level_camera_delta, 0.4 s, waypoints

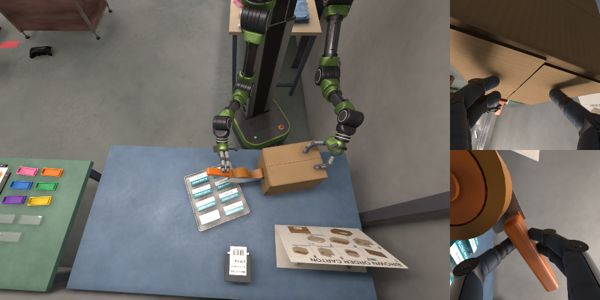R -24 920 319, 10 -2 -99, 16 -99 3, 19, tips 0 -19 145, 12 12 146, -12 21 147. L 388 902 370, -68 70 -23, 40 9 -91, 67, tips 0 42 145, 12 -42 146, -12 -40 147. Base. Camera 1910, -2 91 42, 100 3 0

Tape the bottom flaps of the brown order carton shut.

R503481499500500497485t500524489i500494499m500475489 L499513502502501499504t500502500i500498501m500500500 B500500500
